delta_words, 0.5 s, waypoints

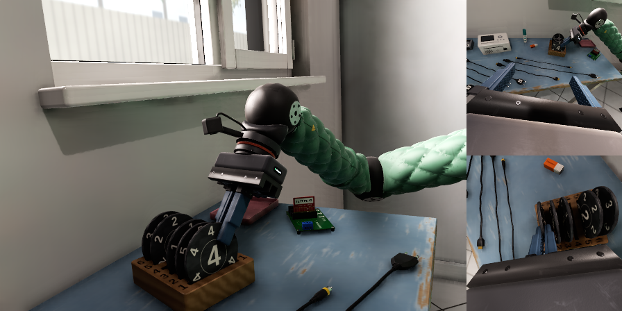R -31 206 507, -43 79 -44, -68 3 73, 4. L 179 29 138, -66 40 63, 72 10 69, 110. Camera 292, -1 18 98, 100 7 0

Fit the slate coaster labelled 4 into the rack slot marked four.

R left 12 up 101 away 14 tipnear 1 close 4 L right 0 tipaway 0
